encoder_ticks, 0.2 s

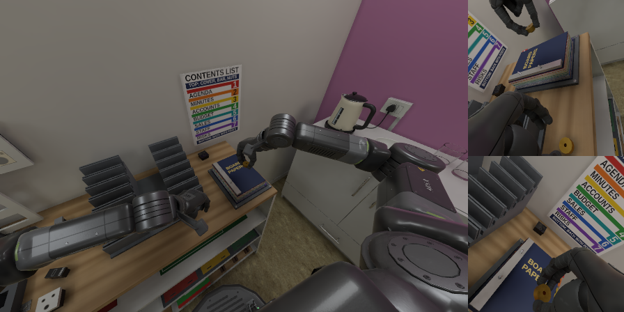R joints 64 68 -61 122 61 -69 39, 444 -257 151, 0 0 -100, 97 26 0, 18, tips 15 30 125, 24 63 125, 6 64 126, -10 43 56, -22 42 51. L joints 72 27 -88 122 43 -69 52, 355 -38 76, 0 0 -100, -68 74 0, 38, tips 15 -20 124, 23 -74 125, 6 -73 125, -10 -40 66, -21 -39 59. Torso joints 329. Base. Camera 77 -36 577, 67 -31 -67, -41 -91 1
2778,2820,1353,3441,2742,1264,2495,18,15,30,125,24,63,125,6,64,126,-10,43,56,-22,42,51,2863,2351,1046,3439,2541,1263,2639,38,15,-20,124,23,-74,125,6,-73,125,-10,-40,66,-21,-39,59,329,0,0,2048

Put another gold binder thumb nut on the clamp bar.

2778,2820,1353,3441,2742,1264,2494,4,16,46,120,23,56,123,6,55,122,-11,43,56,-22,42,51,2851,2352,1039,3432,2527,1271,2637,38,15,-20,124,23,-74,125,5,-74,125,-10,-41,67,-21,-39,59,329,0,0,2048
